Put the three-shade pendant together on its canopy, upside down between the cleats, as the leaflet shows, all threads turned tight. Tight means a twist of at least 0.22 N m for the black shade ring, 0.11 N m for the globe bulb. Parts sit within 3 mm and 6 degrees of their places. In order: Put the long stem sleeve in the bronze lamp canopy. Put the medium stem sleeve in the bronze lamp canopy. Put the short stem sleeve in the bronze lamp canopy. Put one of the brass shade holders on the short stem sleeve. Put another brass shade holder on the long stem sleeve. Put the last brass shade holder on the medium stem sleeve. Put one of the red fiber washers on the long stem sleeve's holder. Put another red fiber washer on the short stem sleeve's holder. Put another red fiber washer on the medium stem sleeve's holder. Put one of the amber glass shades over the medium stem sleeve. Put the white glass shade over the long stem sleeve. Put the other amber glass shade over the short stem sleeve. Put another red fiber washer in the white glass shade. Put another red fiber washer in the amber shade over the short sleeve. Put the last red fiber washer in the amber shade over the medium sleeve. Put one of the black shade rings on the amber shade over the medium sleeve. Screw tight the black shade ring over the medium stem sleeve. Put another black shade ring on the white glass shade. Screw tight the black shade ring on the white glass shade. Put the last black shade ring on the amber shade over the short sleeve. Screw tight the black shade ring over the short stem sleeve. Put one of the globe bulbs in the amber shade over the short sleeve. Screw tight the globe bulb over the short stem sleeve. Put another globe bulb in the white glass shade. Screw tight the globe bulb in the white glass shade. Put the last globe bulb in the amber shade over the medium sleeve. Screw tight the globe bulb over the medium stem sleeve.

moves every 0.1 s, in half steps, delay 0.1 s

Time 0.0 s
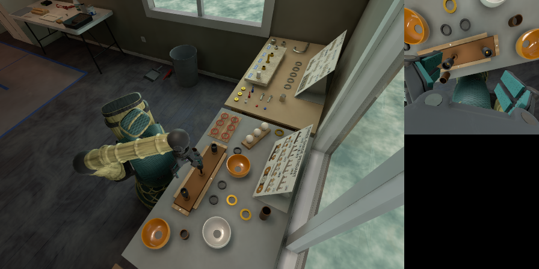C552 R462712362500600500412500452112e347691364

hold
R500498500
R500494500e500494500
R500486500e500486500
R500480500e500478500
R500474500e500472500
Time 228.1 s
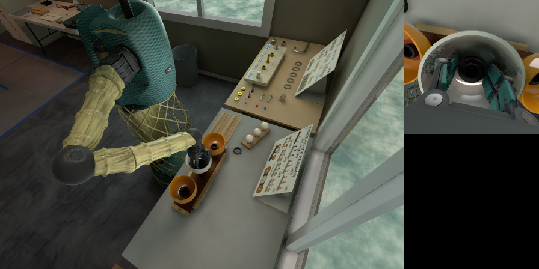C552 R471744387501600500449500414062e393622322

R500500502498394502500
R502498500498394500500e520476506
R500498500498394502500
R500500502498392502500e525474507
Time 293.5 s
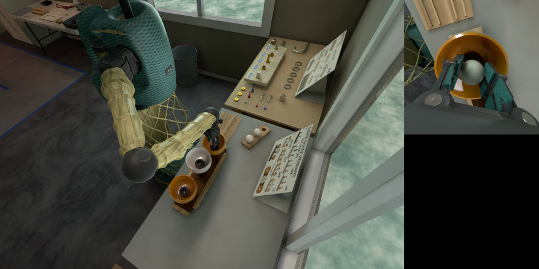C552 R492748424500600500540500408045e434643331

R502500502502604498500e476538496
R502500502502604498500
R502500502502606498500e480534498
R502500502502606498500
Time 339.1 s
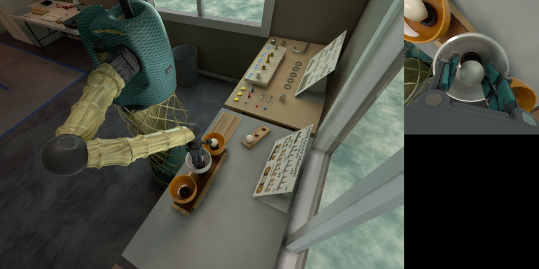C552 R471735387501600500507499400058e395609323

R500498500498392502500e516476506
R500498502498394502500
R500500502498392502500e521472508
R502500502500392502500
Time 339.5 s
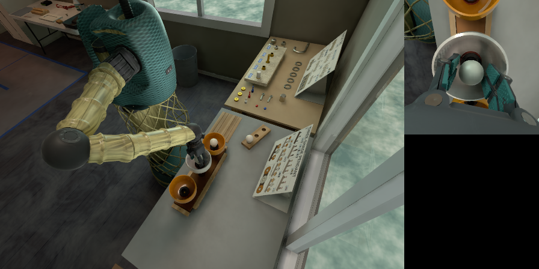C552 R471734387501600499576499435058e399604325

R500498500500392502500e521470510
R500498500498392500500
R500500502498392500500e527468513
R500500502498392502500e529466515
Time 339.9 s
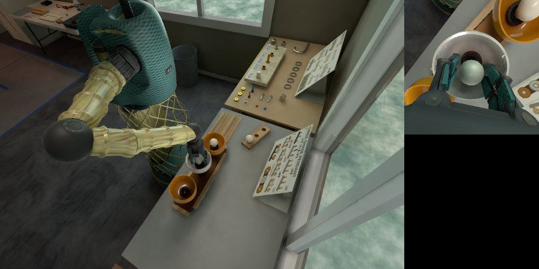C552 R471734387501600499600499509058e403597327

R502498502498394502500
R502498500498394502500e534462520
R500498502498392502500e534464520
R500500502500394502500e536464522
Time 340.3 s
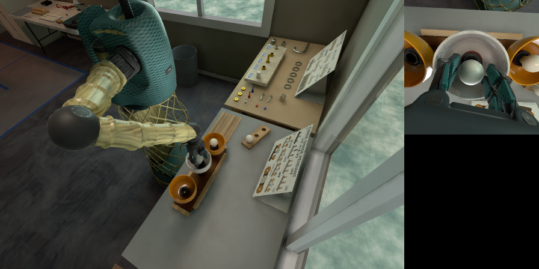C552 R471734387501600499562500578058e411590331

R500500500500400502500
R500500500498416502500e532468521
R500498502498440500500
R500498502500470500500
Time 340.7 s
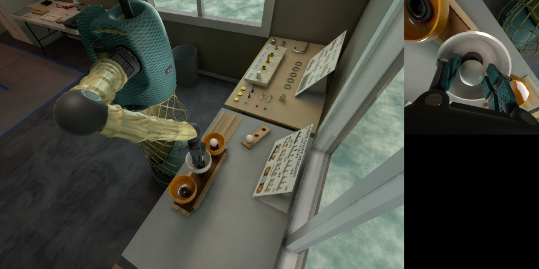C552 R471735387501600499495501600058e418582336

R500498500500492500484
R500500500
R500500502500500500500
R500500502500500500494
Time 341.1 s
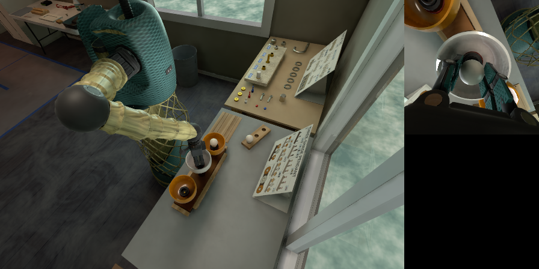C552 R471734387501600499482501598045e419580337

hold
hold
R500500500500514500500
R500500500502554500500e474524481
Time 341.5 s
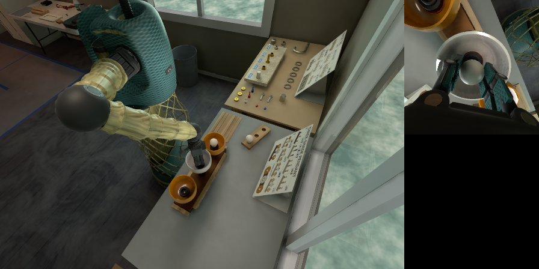C552 R471734387501600499482501598045e419580337

R500500500502592500500
R500500502502606498500e459542472
R500500502502606498500
R500500502502606496500e456544476
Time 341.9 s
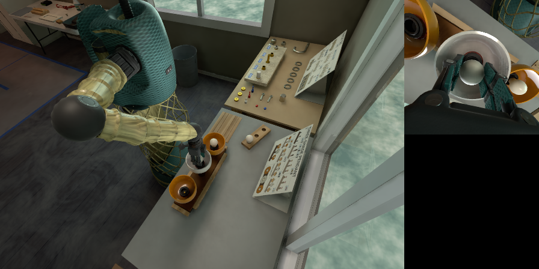C552 R471734387500600498538501593045e414586333

R500500502502606496500
R500500502504604496500e458542480
R502500502504604496500
R502500502502606496500e462540482
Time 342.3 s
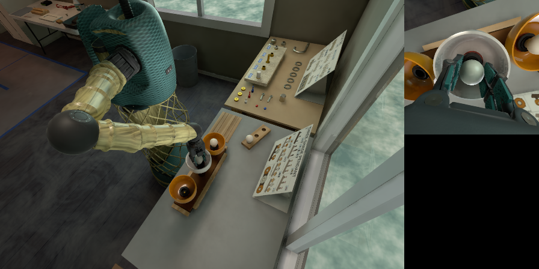C552 R471735387499600499592501539045e407594329

R502500502500606496500
R502500502501606494500e465538486
R502500502501606494500
R502500502500606496500e473536489
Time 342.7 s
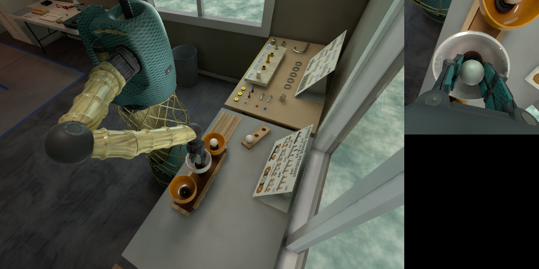C552 R471735387499600499592500462045e401601326

R502500502500604496500
R502500502500604496500e477528492
R502500502500604498500
R502500502500606498500e484526494
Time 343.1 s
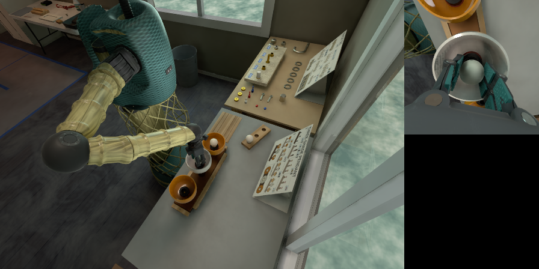C552 R471735387500600499539499408045e396608324

R502500500500606498500
R502500500502604498500e482528496
R502500500502606498500
R502500500502606496500e484524498
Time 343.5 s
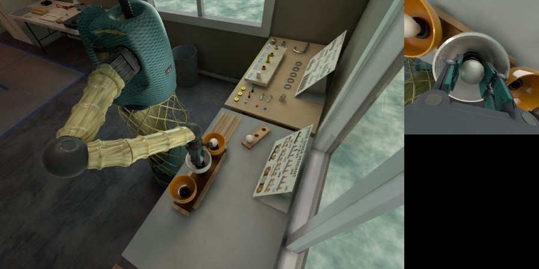C552 R471735387500600499462499407045e393613323

R502500500502606496500
R502500500502602496500e484524498
R502500500502592496500
R502500500502576496500
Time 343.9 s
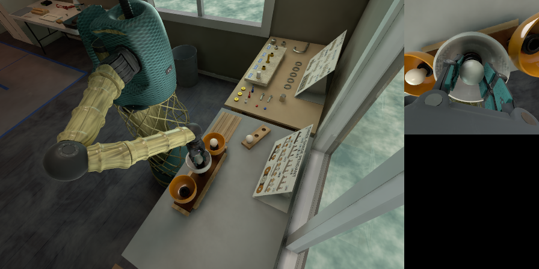C552 R471735387500600499408499461045e391617322

R502500500500556496500e488514499
R502500502500538498500
R502500502500522500500
hold
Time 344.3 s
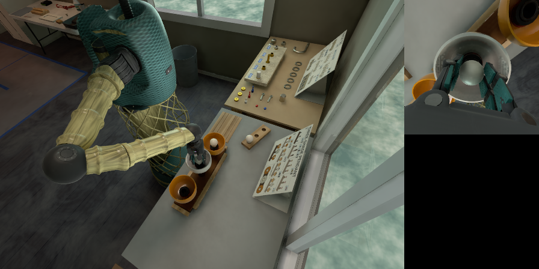C552 R471735387501600499400501502045e389619322

hold
R502500500500502500513
hold
hold
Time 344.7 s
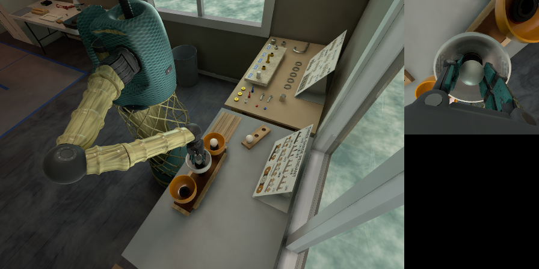C552 R471735387501600499400501505047e389619322

R500500502
R498492502
R498470502
R502446502
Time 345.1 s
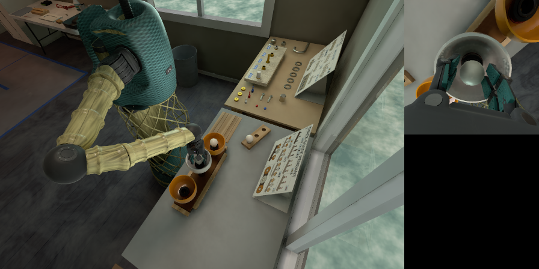C552 R471735387501600499400501506058e389619322

R506426505e472480501
R517418512500496500510e490474503
R543428532500482500500e544462506
R573448550500464502500e603450512
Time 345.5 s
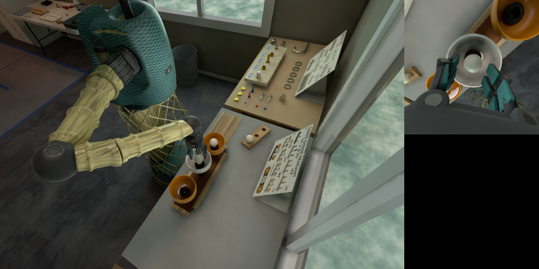C552 R473720388501600500400501505063e384615322

R596476564500444502500e639452520
R605498571500426502500e656464530
R603516571500414500500e651480535
R600526568500408500500e643492540
